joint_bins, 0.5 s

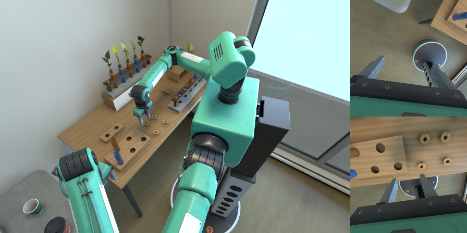R joints 85 27 -92 114 -96 88 -80, 476 -47 1035, 1 -1 -100, -22 -97 0, 52. L joints 6 92 20 128 108 -108 42, 365 434 1222, 0 0 -100, 0 -100 0, 110. Torso joints 729. Base. Camera 66 548 1852, 23 -62 -75, -94 -35 0

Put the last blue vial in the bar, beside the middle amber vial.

126 66 129 67 129 129 129 121 128 130 128 128 129 129 128 255 127 128 128 128
